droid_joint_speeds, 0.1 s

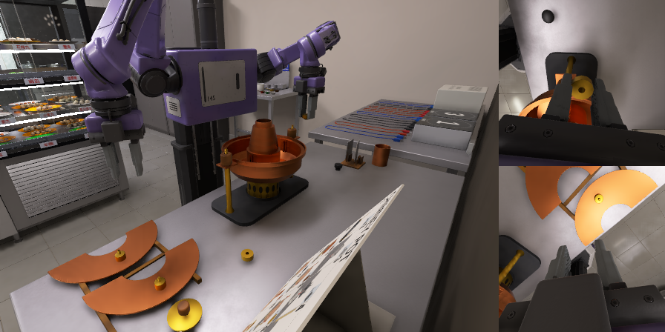R joints 158 -5 -38 120 38 -55 -10, 378 -439 224, 0 0 -100, -44 -90 0, 36. L joints 130 50 63 126 83 97 126, 389 156 249, 1 1 -100, 100 -5 1, 28. Torso joints 725. Base. Camera 928 -561 455, -70 59 -41, 65 76 -2

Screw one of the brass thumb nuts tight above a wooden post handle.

[0.00, -0.01, 0.00, 0.00, 0.00, 0.00, 0.01, 0.62, 0.01, -0.22, 0.21, 0.02, 0.16, 0.02, 0.68, 0.80, 0.000, 0.000, 0.000, 0.00]
